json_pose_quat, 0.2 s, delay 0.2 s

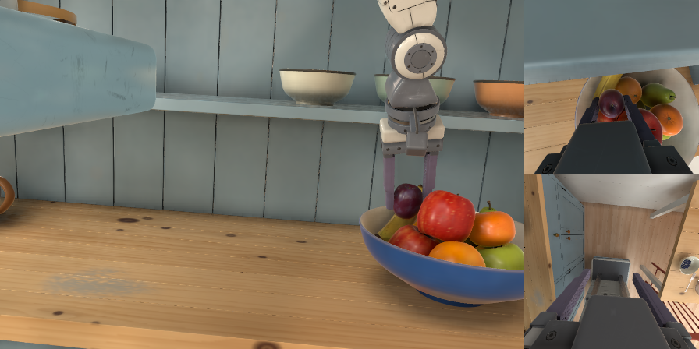R 609 24 371, 0 0 -100, 0 -100 0, 80. L 652 629 128, 17 41 -90, 99 -6 15, 44. Camera 472 -79 295, -7 98 -20, 99 8 6
{"right": {"position": [0.609, 0.024, 0.371], "rotation": [0.000, 1.000, 0.000, 0.000], "gripper": 0.080}, "left": {"position": [0.652, 0.629, 0.128], "rotation": [0.090, -0.700, -0.678, -0.206], "gripper": 0.044}}

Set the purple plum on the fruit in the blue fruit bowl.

{"left": {"position": [0.658, 0.634, 0.119], "rotation": [0.090, -0.699, -0.678, -0.207], "gripper": 0.039}}
